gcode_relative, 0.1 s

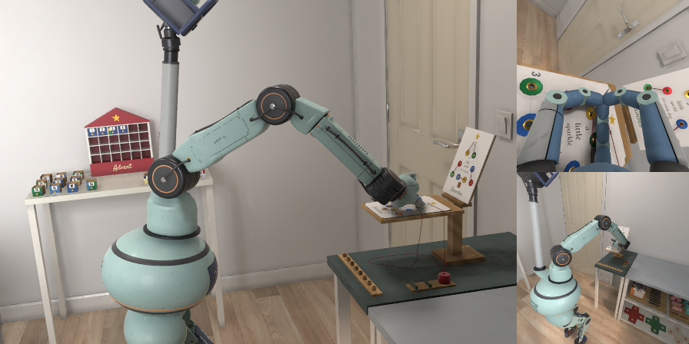R 656 12 1006, 48 81 -34, 86 -36 36, 0, tips 0 -8 132, 6 4 133, -6 4 132. Base. Camera 228 -1695 1517, -1 97 -24, 100 -1 -7

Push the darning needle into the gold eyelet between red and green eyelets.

G91 G1 X0.0 Y0.0 Z0.0 A-0.5 B-0.5 C0.0 S0.0
